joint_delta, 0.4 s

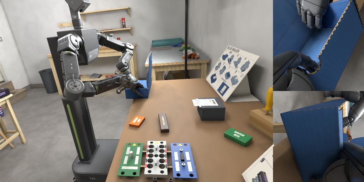R joints 17 46 -48 115 42 -38 -55, 456 -112 890, 65 -1 -76, -2 100 -4, 10, tips 13 28 104, 17 51 105, 3 50 105, -11 50 102, -24 51 92. L joints 60 33 -103 121 21 -70 77, 367 25 878, -9 4 -100, -90 43 10, 67, tips 12 -1 105, 17 -81 106, 3 -82 104, -10 -76 102, -23 -78 90. Torso joints 815. Base. Camera 619 -1187 1360, -16 91 -38, 99 14 -10

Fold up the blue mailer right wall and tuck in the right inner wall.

R503500498494506505494490t500506498i500498499m500498500r501497500l501495500 L500493498482524505490478t500493500i500505501m501504501r500503500l500503501 T499 B500500500
